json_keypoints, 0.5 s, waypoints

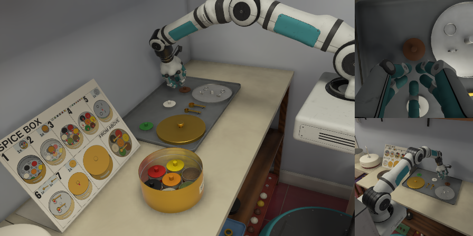R 778 -109 76, 1 -39 -92, -60 74 -32, 22, tips 0 -19 147, 18 -6 147, 11 15 146, -11 15 146, -19 -7 147. Base. Camera 1 960 708, 51 -68 -53, -83 -55 -9
{"arm": {"points": [777.1, -62.4, 187.0, 790.4, -124.3, 82.9, 765.5, -93.4, 69.7], "thumb": [0.0, -19.3, 146.8], "index": [18.2, -6.3, 146.8], "middle": [11.0, 15.0, 146.5], "ring": [-11.1, 15.1, 146.3], "little": [-18.8, -6.5, 146.5]}, "base": [0.0, 0.0, 0.000]}

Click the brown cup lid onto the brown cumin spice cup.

{"arm": {"points": [777.2, -109.4, 177.1, 790.9, -171.5, 73.2, 765.9, -140.8, 59.9], "thumb": [0.0, -19.2, 146.8], "index": [18.4, -6.2, 146.8], "middle": [10.5, 15.0, 145.8], "ring": [-11.2, 15.4, 146.5], "little": [-18.9, -6.1, 146.4]}, "base": [0.0, 0.1, 0.000]}
